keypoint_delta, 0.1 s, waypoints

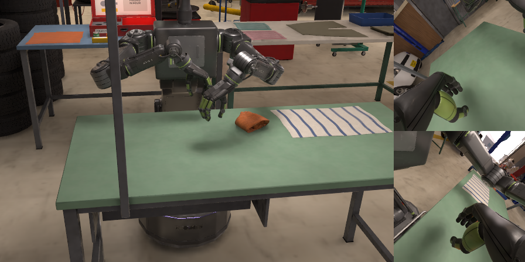R 11 610 1653, 0 100 -1, 97 0 26, 36, tips 15 21 124, 21 72 126, 4 73 125, -13 73 122, -27 75 109. L 68 614 1430, 0 100 0, 97 0 24, 36, tips 15 -21 124, 21 -72 125, 4 -73 125, -13 -73 122, -28 -75 109. Base. Camera 1529, 1 43 90, 100 -1 0

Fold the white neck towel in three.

R501500500499500501499500500t500500500i500500499m500500500r500500500l500500500 L501500501498501498498499498t500500500i500499500m500500500r500501500l500500501 B488586489
